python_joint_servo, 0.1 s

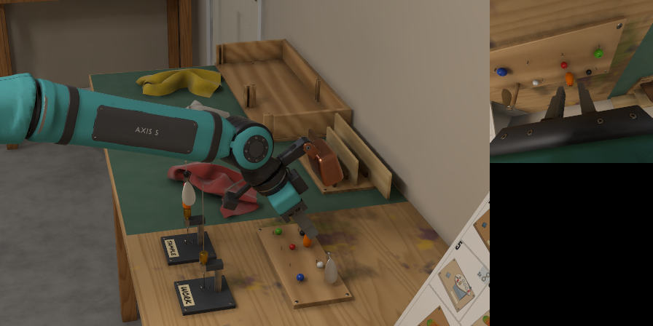R joints -30 1 109 -10 37 18, 686 336 54, 53 18 -83, -33 95 0, 25. Camera 643 -936 826, -5 89 -45, 100 6 1
arm.servo_j([-0.527, 0.012, 1.904, -0.183, 0.644, 0.308])
arm.gripper.move(0.025)

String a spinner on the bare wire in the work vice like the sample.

arm.servo_j([-0.527, 0.021, 1.928, -0.191, 0.612, 0.318])
